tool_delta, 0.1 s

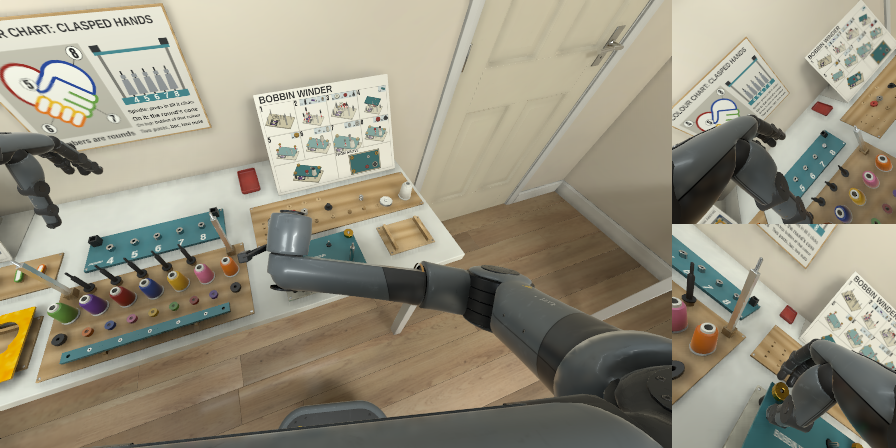R -130 575 374, 0 100 0, -32 0 95, 37, tips 18 19 124, 26 72 125, 6 72 125, -13 40 67. L -434 321 319, -1 100 0, 9 0 -100, 96, tips 17 13 122, 29 -106 123, 6 -107 125, -18 -107 121. Base. Head -5 52. Camera 645, 0 79 62, 100 0 0

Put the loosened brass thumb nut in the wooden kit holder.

R500499500500500500497t499503500i500500500m500501500r500500500 L500501500 E499500
